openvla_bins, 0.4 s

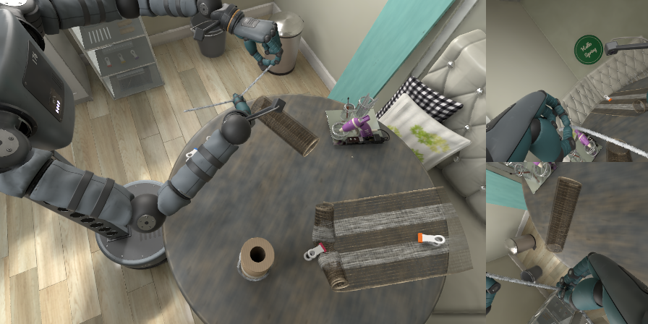R -15 -174 770, -27 -77 58, 37 47 80, 0, tips 15 39 125, 26 50 126, 6 51 126, -10 42 56, -22 42 51. L 83 -257 734, 51 63 58, -71 -6 70, 0, tips 18 -37 107, 20 -52 109, 6 -45 63, -10 -43 56, -22 -42 51. Camera 1595, 0 -46 -89

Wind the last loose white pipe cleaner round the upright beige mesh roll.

146 120 118 159 173 149 0 128 128 128 128 128 128 128 128 128 128 128 128 128 128 128 140 129 111 83 60 101 0 128 128 128 128 128 128 128 128 128 128 128 128 128 128 128
